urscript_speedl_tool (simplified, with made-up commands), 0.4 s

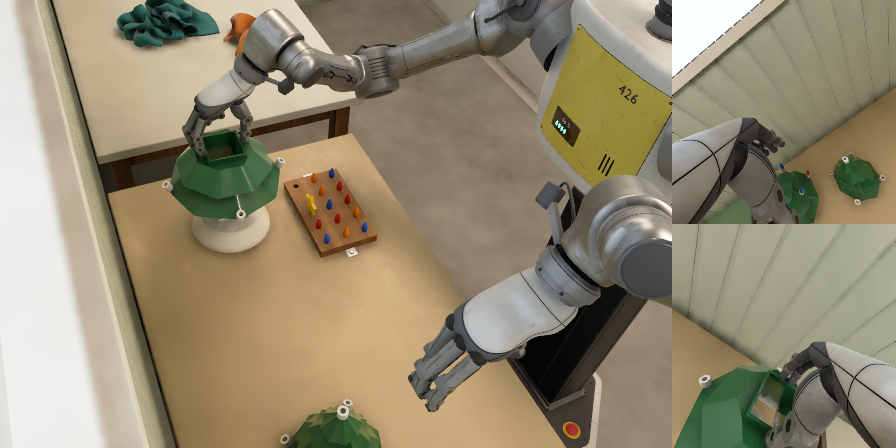R -173 814 919, -3 100 -1, -93 -3 -36, 67, tips 11 7 134, 26 90 136, 7 91 135, -11 47 60. L 183 617 351, 0 100 0, 91 0 41, 104, tips 9 10 133, 25 -112 135, 6 -113 135, -11 -113 131. Base. Camera 1059, 4 75 66, 100 -6 0

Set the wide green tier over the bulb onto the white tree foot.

right: speedl(in_tool([-0.016, -0.003, 0.010, 0.00, 0.01, 0.04]), a=5)
right: rq_move(125)
right: set_thumb([0.000, 0.000, 0.000])
right: set_index([0.000, 0.000, 0.000])
right: set_middle([0.000, 0.000, 0.000])
right: set_ring([0.000, 0.000, 0.000])
left: speedl(in_tool([0.000, -0.001, 0.000, 0.00, 0.00, 0.00]), a=5)
left: rq_move(0)
left: set_thumb([0.000, 0.000, 0.000])
left: set_index([0.000, 0.000, 0.000])
left: set_middle([0.000, 0.000, 0.000])
left: set_ring([0.000, 0.000, 0.000])
set_base([0.000, 0.000, 0.000])
